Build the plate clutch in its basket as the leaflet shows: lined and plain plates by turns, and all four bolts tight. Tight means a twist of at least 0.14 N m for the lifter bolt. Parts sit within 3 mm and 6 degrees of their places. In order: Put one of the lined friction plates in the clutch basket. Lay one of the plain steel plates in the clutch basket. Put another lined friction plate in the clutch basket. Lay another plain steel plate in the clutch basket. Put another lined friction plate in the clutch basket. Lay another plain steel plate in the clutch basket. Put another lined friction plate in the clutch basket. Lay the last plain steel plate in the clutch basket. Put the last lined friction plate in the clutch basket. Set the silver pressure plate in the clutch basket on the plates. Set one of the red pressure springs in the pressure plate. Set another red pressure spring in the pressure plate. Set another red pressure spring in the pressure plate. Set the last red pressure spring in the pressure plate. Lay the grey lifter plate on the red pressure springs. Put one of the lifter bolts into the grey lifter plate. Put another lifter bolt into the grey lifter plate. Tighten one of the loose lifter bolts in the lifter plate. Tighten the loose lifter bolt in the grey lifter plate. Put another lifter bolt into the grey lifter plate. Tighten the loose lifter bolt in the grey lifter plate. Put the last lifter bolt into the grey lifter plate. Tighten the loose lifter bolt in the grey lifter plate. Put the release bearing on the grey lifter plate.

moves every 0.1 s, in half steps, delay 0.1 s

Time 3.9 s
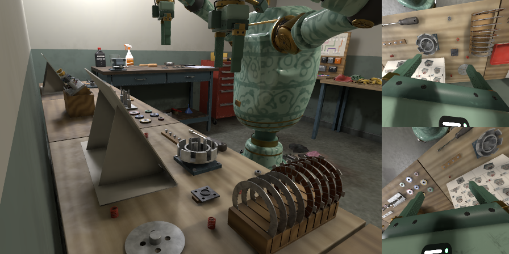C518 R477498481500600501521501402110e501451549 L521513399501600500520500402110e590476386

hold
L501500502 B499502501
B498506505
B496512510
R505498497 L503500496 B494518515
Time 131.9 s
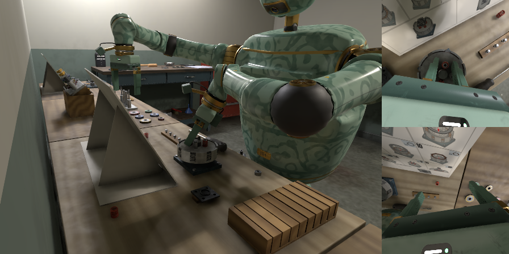C518 R442540472500600500421500561110e476499535 L500568423455589511522500597032e546522348

L516472433
L522484397500502500500
L527488386500502500500
L524488387498502499500
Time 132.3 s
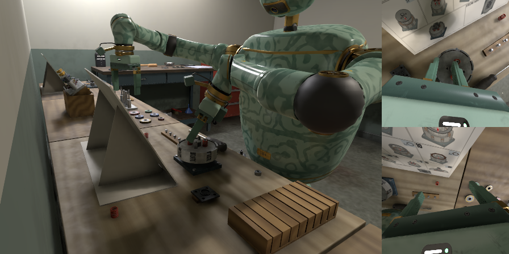C518 R442540472500600500421500561110e476499535 L503562411455589511524500597032e554518338

L520488389498502499500
L507492388500504500500
L485500390
L460508401498502499500
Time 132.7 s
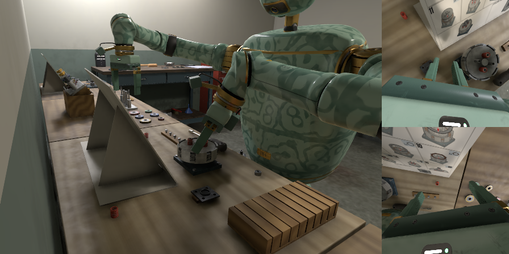C518 R442540472500600500421500561110e476499535 L505560387455589512526500597032e575519324

L434516418498502499500
L414522434
L403526448500502500500
L399526455499504502500
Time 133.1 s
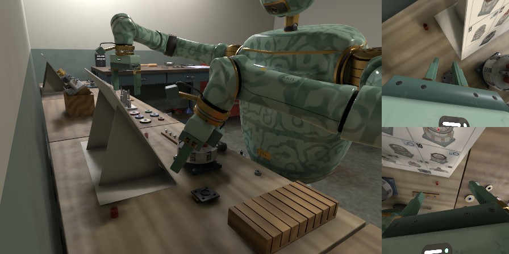C518 R442540472500600500421500561110e476499535 L492563370456589513527500596032e577523324

L397526459
L403530464
L416540470499500502500
L440536479
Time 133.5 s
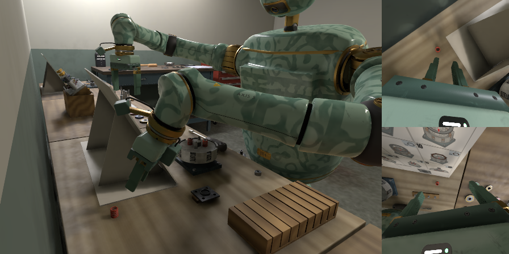C518 R442540472500600500421500561110e476499535 L471569361457589514529499596032e564527332

L470518492
hold
hold
hold
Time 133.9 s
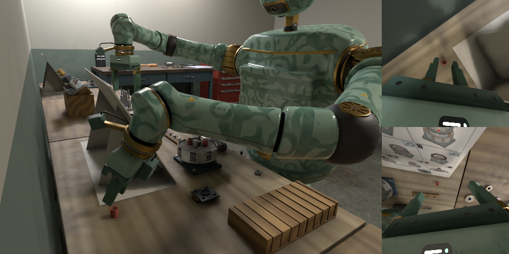C518 R442540472500600500421500561110e476499535 L463574358456589514530499596032e558529337

hold
hold
hold
L495520501500502500500
L490542501
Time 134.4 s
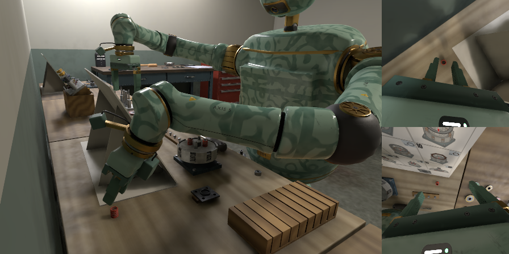C518 R442540472500600500421500561110e476499535 L463574359456589514529500596032e558529337

L492550502
L497538501
L502522501
hold
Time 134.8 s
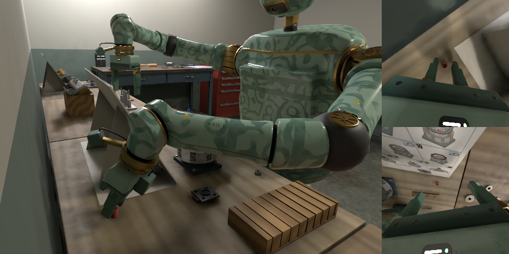C518 R442540472500600500421500561110e476499535 L461583359456589514530500595032e557534339

hold
L500498500
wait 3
L502498501498500499468
hold
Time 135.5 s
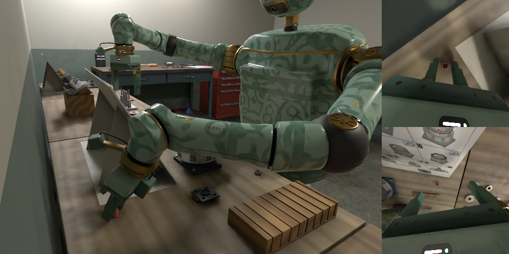C518 R442540472500600500421500561110e476499535 L461584359456589514530500595032e557534339

L500498500500500500500
hold
hold
hold
L510478490
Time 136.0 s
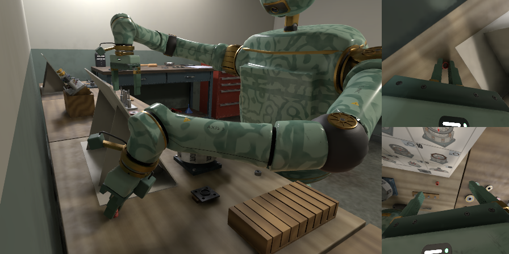C518 R442540472500600500421500561110e476499535 L461584359456589514530500595015e557534339

L523458484
L554448499
L584452526
L601456540
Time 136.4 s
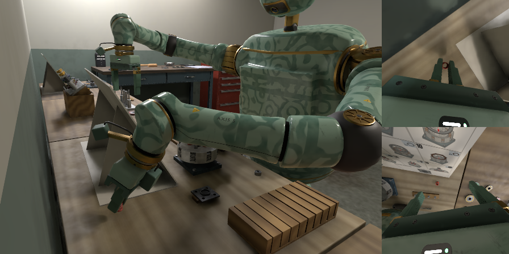C518 R442540472500600500421500561110e476499535 L466577357456589514530500595015e562531335

L606458545
L605458547501500498500
L602458547501496498500
L595460555501484498500
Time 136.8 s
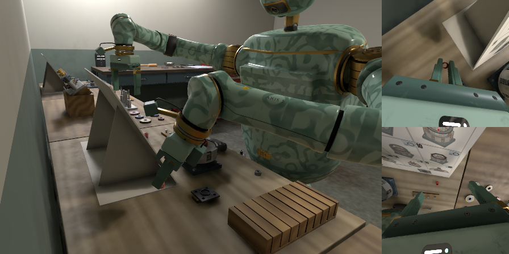C518 R442540472500600500421500561110e476499535 L488568365455588513530501596015e576528325

L583464564501470498500
L558474568501456498500
L534482568501446498500
L516488565501440498500
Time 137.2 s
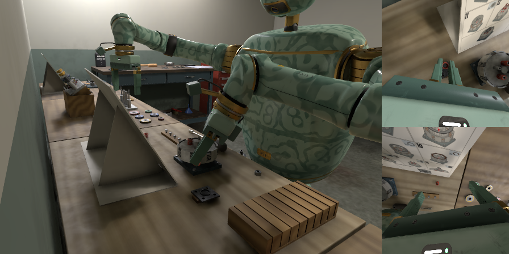C518 R442540472500600500421500561110e476499535 L505561376453588504510501599015e580521322

L507492560500440500500
L500494556500442500500
L497496554500442500500
L494496554500440500500
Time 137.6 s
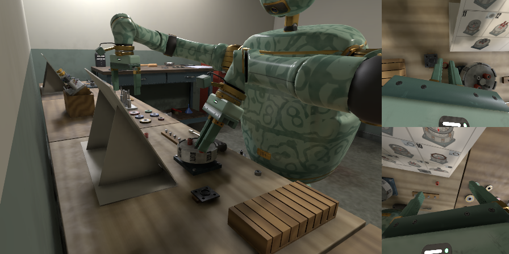C518 R442540472500600500421500561110e476499535 L507559389456589485468500595015e562510331

L494498554502440501500
L494498554502442501500
L495498553502442501500
L497498554502442501500
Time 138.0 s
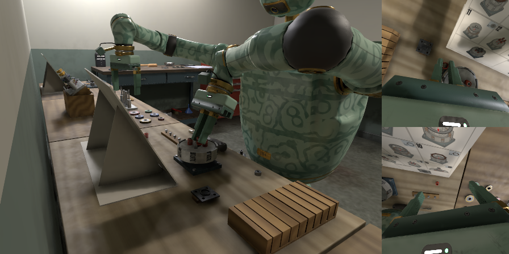C518 R442540472500600500421500561110e476499535 L506559400466589468432501573015e546495349

L497498554502442501500
L496498555502442501500
L498500552502446501500
L499510534502466501500
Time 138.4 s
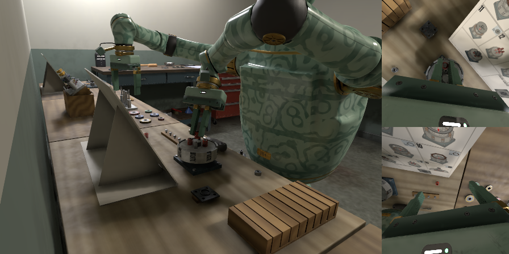C518 R442540472500600500421500561110e476499535 L506559411483588457407500538015e538485370

L500520512
L502516501
L503506499501500498500
hold
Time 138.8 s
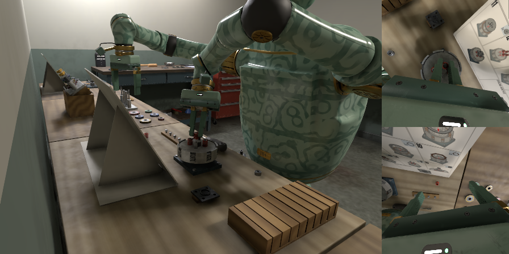C518 R442540472500600500421500561110e476499535 L505562415489589455403500523015e536485377

L500498500500500500500
hold
hold
hold
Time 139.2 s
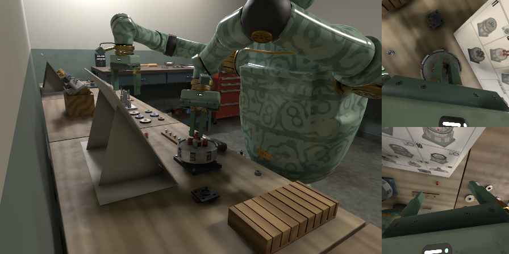C518 R442540472500600500421500561110e476499535 L505562415490589455403500523015e536485377

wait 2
L501500498
L501502494
L502504492
L502506497
L500508500
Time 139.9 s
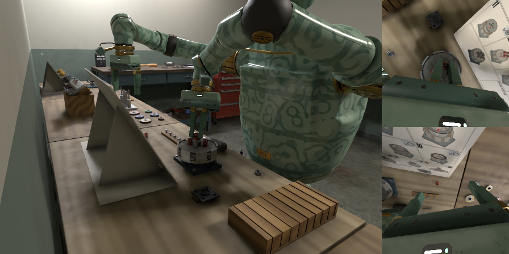C518 R442540472500600500421500561110e476499535 L506562414490589455403500523015e536485376

L500508500
L502510501
L502510501
L502510501
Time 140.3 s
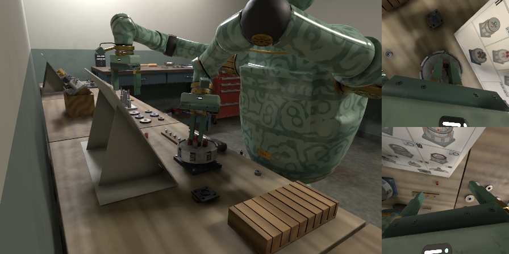C518 R442540472500600500421500561110e476499535 L505564414490589455403500523015e535487376

L501510498
L501510498
L500510500
L502510501
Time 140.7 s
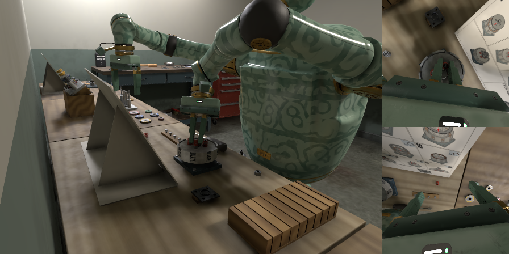C518 R442540472500600500421500561110e476499535 L506567414490589455403500523015e535488376

L502510501
L502510501
L500510500
L500500500
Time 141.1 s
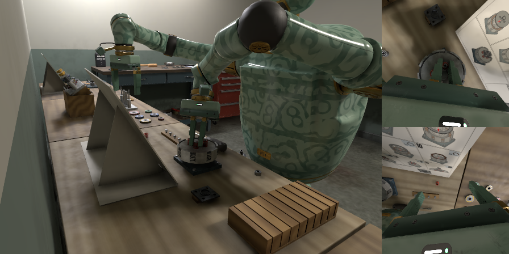C518 R442540472500600500421500561110e476499535 L506569414490589455403500523015e534490377

hold
hold
hold
hold
hold
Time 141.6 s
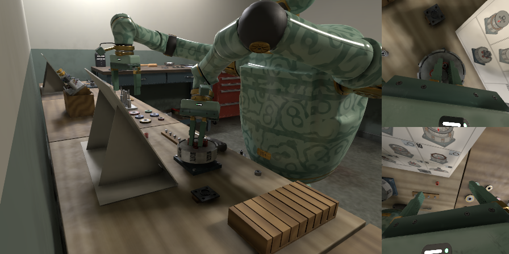C518 R442540472500600500421500561110e476499535 L505569414489589455403500523015e534490377

R500498500500500500460 L503500499500500500517
R502498501500500500460
R502500501500500500460
R502500501500500500460
R500498500500500500462
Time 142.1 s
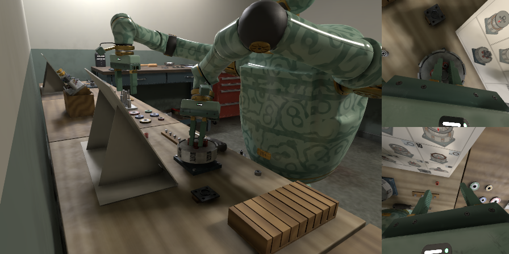C518 R442540472500600500421500561070e476499535 L506569414489589455403500523027e534490376

L500498500
hold
R503500499
R504504500499502502500 L502496501
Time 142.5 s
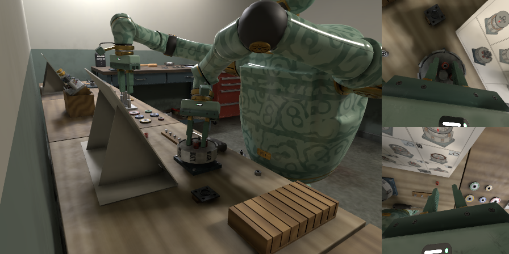C518 R442540472500600500421500561032e476499535 L506569414490589455403500523032e534490376

R513524501491518508500 L502478501
R526544503484534516500 L506460494
R534556506480542519500 L528456463508500498500
R535556504479544520500 L555464428516500496500
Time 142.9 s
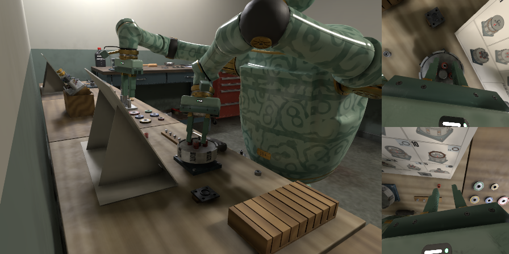C518 R445545472494600495429499570032e478503540 L506565413489589455403500523032e535487376

R534556501483544522500 L570470407521500496500
R533556503484544523500 L573472406521500496500
R533556507486544524500 L574470409522500494500e605510371
R532556509489544524500 L574470409522500494500
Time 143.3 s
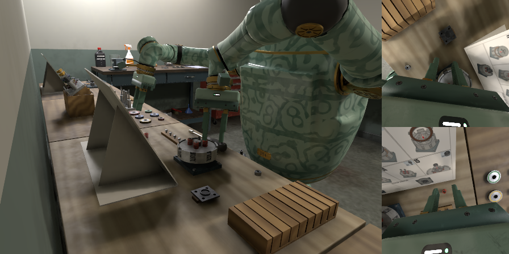C518 R451558473474596488454499589032e485510549 L518558396492594468403499523032e549483351

R531558506490538522500 L573470406520500493500
R525558505492532518500 L573470406520500493500
R515538506496518511500 L572470408520498493500
R506514501 L572470408520498493500
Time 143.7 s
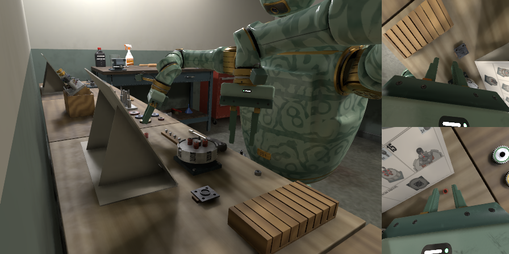C518 R457570474456589492481500598032e486514551 L532551377495598483403499524032e576487327

R502500501500502500500 L572470408520500493500
L568472415519500495500
L545482445511500497500
R500500500 L519492479504500498500
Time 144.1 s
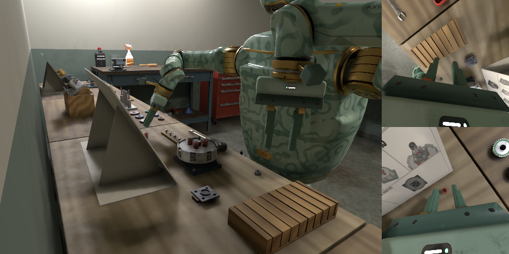C518 R458572475454589492484500599032e486515551 L546545357499600498403499523032e607494319

hold
hold
hold
hold
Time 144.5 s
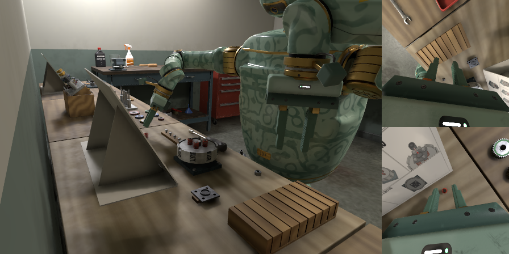C518 R458572475455589493484500599032e486515551 L548544355500600500403500523032e610495318

R499522495
R496542486
R497548489
R500540496500498500500
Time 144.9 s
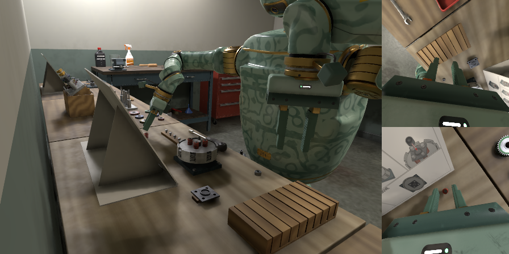C518 R457576473454589493484500599032e484516549 L548544355500600500403500523032e610495318

R502524501
hold
R502500501
hold
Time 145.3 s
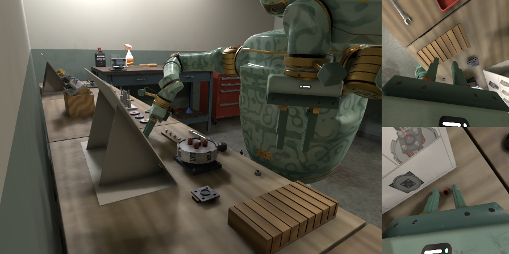C518 R457582473455589492484500599032e484518548 L548544355500600500403500523032e610495318

hold
R502498501500500500468
hold
hold
hold
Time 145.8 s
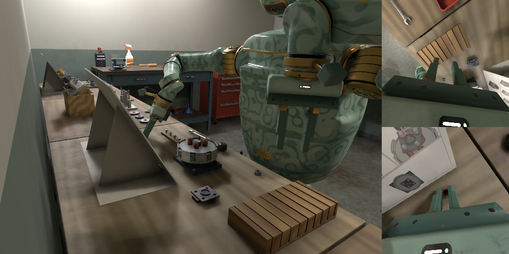C518 R457582473455589492484500599015e484518548 L548544355500600500403500523032e610495318

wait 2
R500484500
R504470498500504500500
R518458485500524500500e474486462
R534452469500548500500e448484426
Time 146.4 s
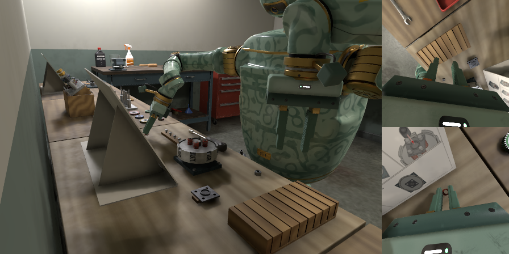C518 R458578472454589494487500599015e484517548 L548544355500600500403500523032e610495318

R544450461500558500500e440482396
R549452459501560498500e443464386
R551450460501562498500e453442378
R551450460501562498500e467432381
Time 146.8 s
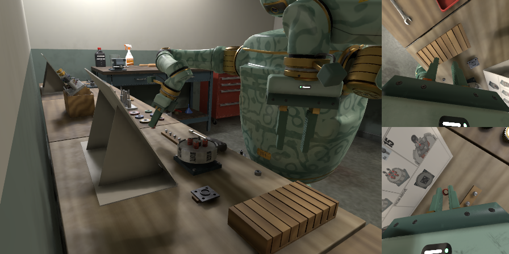C518 R467568465456589512527500596015e473513530 L548544355500600500403500523032e610495318

R553454461501560498500e482434388
R554460459501560498500e492440398
R555466458501560498500e500452405
R556470456500562500500e503474411
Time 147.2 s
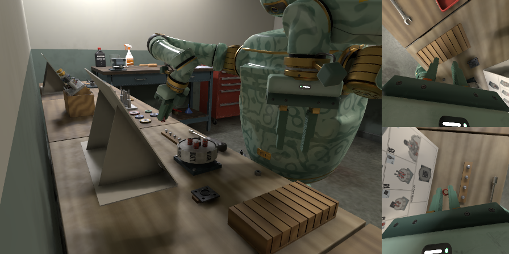C518 R477559456465589530565500576015e467499507 L548544355500600500403500523032e610495318

R558478455500562500500e504496417
R561488454499560497500e507504423
R563494451499560497500e508520426
R563498451500560500500
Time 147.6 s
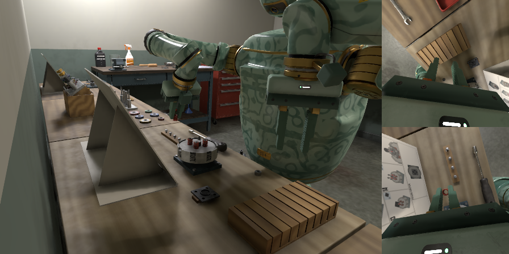C518 R489555446481589542591500541015e468496489 L548544355500600500403500523032e610495318

R564504449500560500500
R565508448499560497500
R565512447499560497500
R560514449498556499500
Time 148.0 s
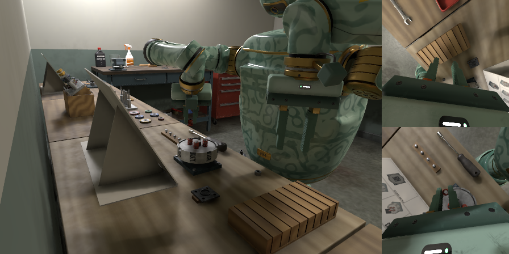C518 R502555435501588547600500498015e469505475 L548544355500600500403500523032e610495318

R540520467500536500500
R516524488
R502518501498502499500
R499506502
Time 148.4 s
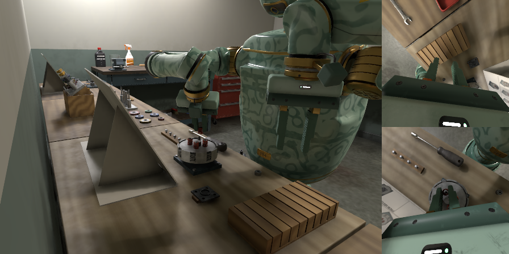C518 R509559429511588546597500477015e471515469 L548544355500600500403500523032e610495318

hold
hold
hold
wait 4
R498502499
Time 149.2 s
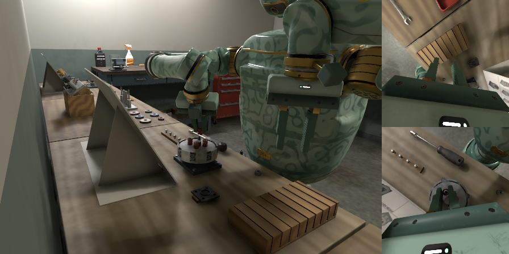C518 R509560429511589545597500477015e471516469 L548544355500600500403500523032e610495318

R496504495
R496504495
R498506499
R500508500
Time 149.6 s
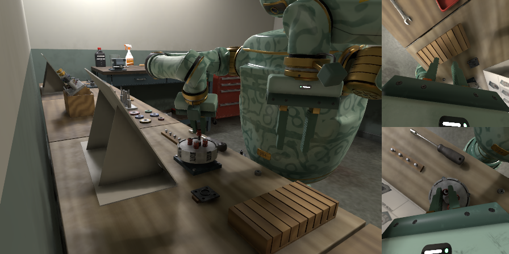C518 R508561428511589545597499477015e471516469 L548544355500600500403500523032e610495318

R502510501
R500510500
R500500500
hold
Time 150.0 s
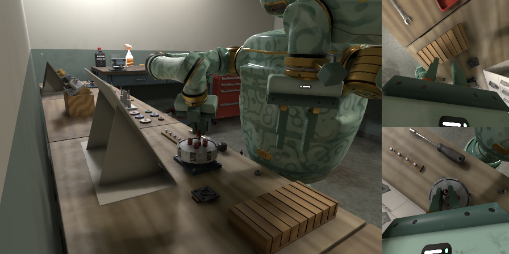C518 R508561428511588546597499477015e471516469 L548544355500600500403500523032e610495318

hold
hold
hold
hold
R502498501
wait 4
R500504500
R502508501
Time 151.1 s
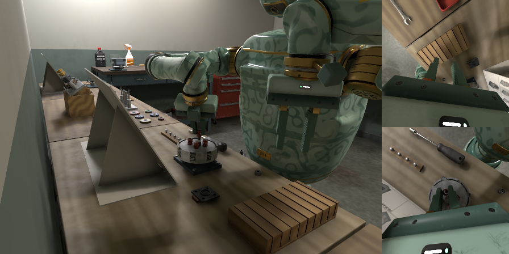C518 R508561428511589545597499477015e471516469 L548544355500600500403500523032e610495318

R502500501
hold
hold
hold
hold
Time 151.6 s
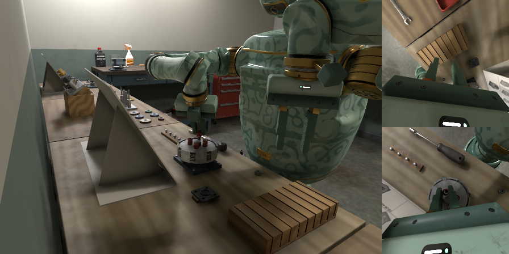C518 R508561428511589545597500477015e471516469 L548544355500600500403500523032e610495318

hold
R500498500
hold
R500496500
hold
R501498503
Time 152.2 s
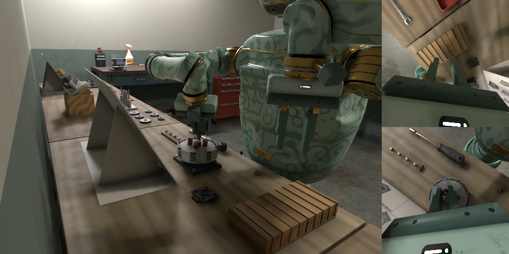C518 R508561428511589545597500477015e471516469 L548544355500600500403500523032e610495318

R501502503
R501506503
R500510500
R500500500
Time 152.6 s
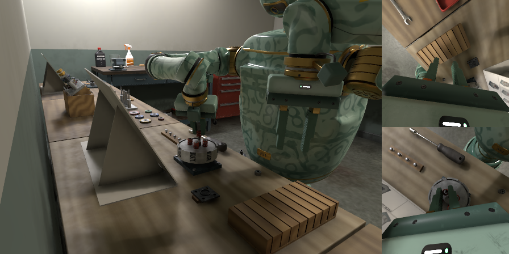C518 R508562428511589545597499477015e471516469 L548544355500600500403500523032e610495318

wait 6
R502498501
hold
hold
hold
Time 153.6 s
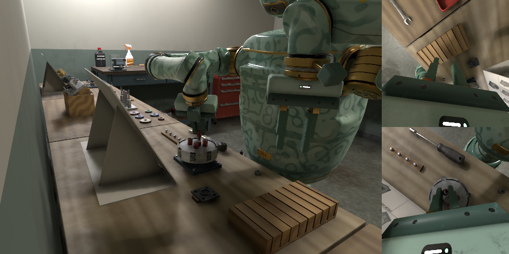C518 R508561428511589545597500477015e471516469 L548544355500600500403500523032e610495318

R501502503
R501506503
R500510500
R500510500
R500510500
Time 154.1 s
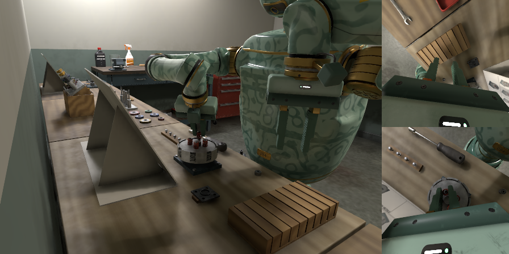C518 R508563428511589545597499477015e471517469 L548544355500600500403500523032e610495318

R501510503
R501510503
R500510500
R500510500
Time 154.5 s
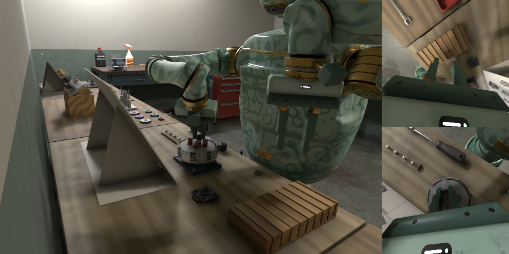C518 R508565428511589545597499477015e471519469 L548544355500600500403500523032e610495318

R501510503
R501510503
R500500500
hold
hold
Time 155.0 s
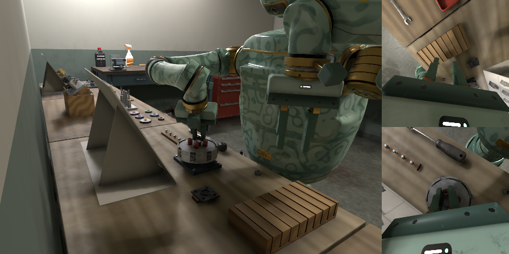C518 R508566428511588545597500477015e472519469 L548544355500600500403500523032e610495318

hold
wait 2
R501500503500500500517 L500500500500500500536
hold
hold
